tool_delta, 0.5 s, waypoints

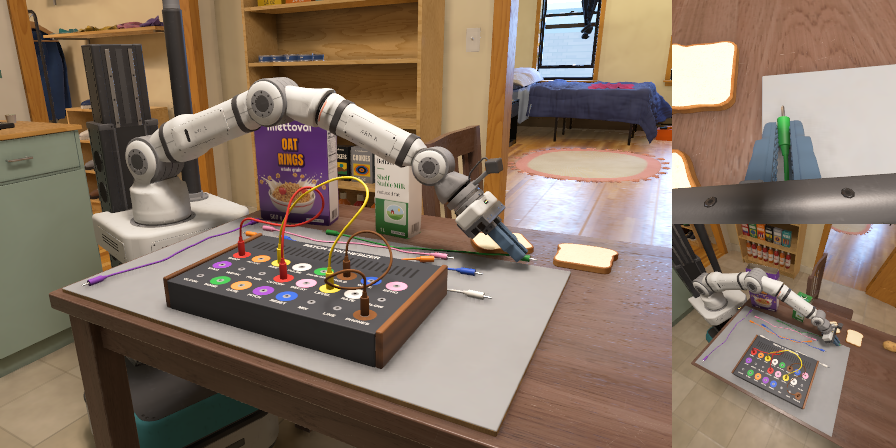R 324 353 911, 65 66 -38, -51 1 -86, 10. Base. Camera 392, -1 30 95, 100 3 0

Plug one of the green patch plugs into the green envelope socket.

R494581345491478553490 B500500500
